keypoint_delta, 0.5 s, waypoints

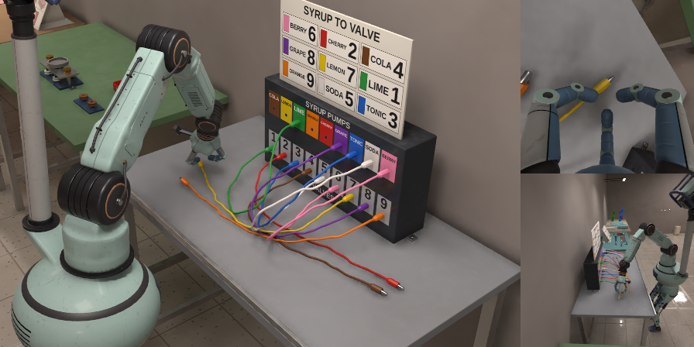R -183 1059 1833, -15 83 53, 71 -28 64, 30, tips 0 -23 132, 19 11 133, -20 11 132. Base. Camera 1101, 0 52 85, 100 0 0

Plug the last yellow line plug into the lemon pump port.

R487530512501501500510499503t500500500i500500500m500500500 B500500500
